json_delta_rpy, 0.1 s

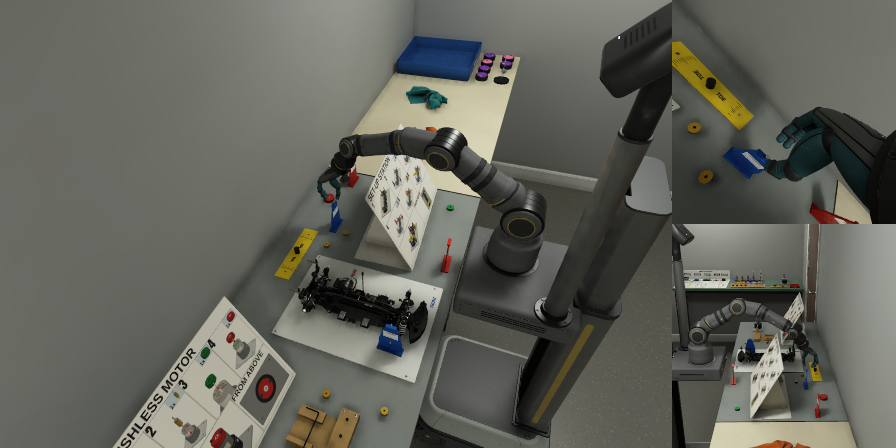R 641 -75 133, -14 -1 -99, 99 2 -14, 28, tips 13 19 104, 17 59 105, 3 60 105. Base. Camera 133 944 1066, 32 -66 -68, -92 -39 -6

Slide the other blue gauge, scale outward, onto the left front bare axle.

{"arm": {"position": {"x": -1.1, "y": -0.4, "z": -4.6}, "rotation": {"roll": 0.0, "pitch": 0.0, "yaw": -0.5}}}
